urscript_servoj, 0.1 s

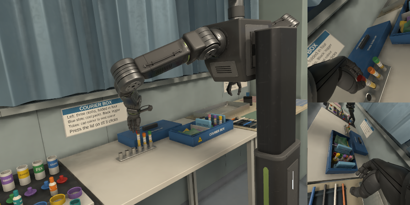R joints 31 111 -74 122 140 -21 -78, 301 -398 205, 0 1 -100, 70 72 0, 32, tips 13 17 105, 18 62 105, 4 62 105, -11 62 102, -23 63 92. L joints 53 68 -87 106 51 -29 24, 472 269 118, 0 0 -100, -87 50 0, 12, tips 13 -26 104, 18 -51 105, 3 -49 105, -11 -45 102, -23 -46 92. Torso joints 852. Base. Camera -464 921 473, 76 -63 -19, -65 -75 -10
servoj([0.5332, 1.9316, -1.2881, 2.1235, 2.4406, -0.3728, -1.3604]) # right
rq_move(153) # right
set_thumb([0.013, 0.017, 0.105]) # right
set_index([0.018, 0.062, 0.105]) # right
set_middle([0.004, 0.062, 0.105]) # right
set_ring([-0.011, 0.062, 0.102]) # right
set_little([-0.023, 0.063, 0.092]) # right
servoj([0.9334, 1.1902, -1.5177, 1.8485, 0.8986, -0.5062, 0.4196]) # left
rq_move(217) # left
set_thumb([0.013, -0.026, 0.104]) # left
set_index([0.018, -0.051, 0.105]) # left
set_middle([0.003, -0.049, 0.105]) # left
set_ring([-0.011, -0.045, 0.102]) # left
set_little([-0.023, -0.046, 0.092]) # left
set_torso([0.852])
set_base([0.000, 0.000, 0.0000])

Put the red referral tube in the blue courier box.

set_thumb([0.013, 0.017, 0.104]) # right
servoj([0.9493, 1.2030, -1.5142, 1.8658, 0.9208, -0.5213, 0.4068]) # left
rq_move(255) # left
set_thumb([0.013, -0.035, 0.101]) # left
set_index([0.017, -0.045, 0.103]) # left
set_middle([0.003, -0.045, 0.104]) # left
set_base([0.000, 0.000, -0.0001])
